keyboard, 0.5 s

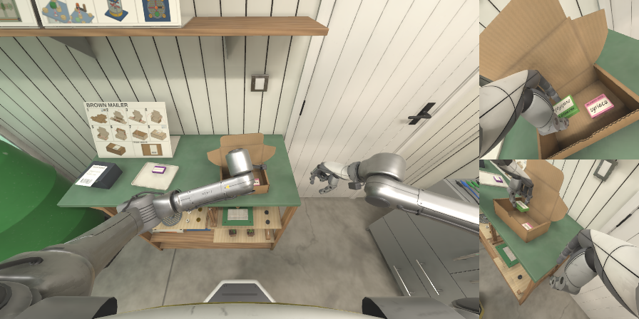R 304 552 355, -16 98 -8, -42 0 91, 18, tips 15 27 134, 17 75 135, 7 47 80, -11 44 71. L -2 600 453, -1 100 -1, 11 -1 -99, 20, tips 15 -26 134, 17 -76 135, 7 -48 68, -11 -46 60. Base. Head 0 48. Camera 696, 0 74 67, 100 0 0

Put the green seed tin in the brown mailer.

R> x1 L> d3 f65 x15
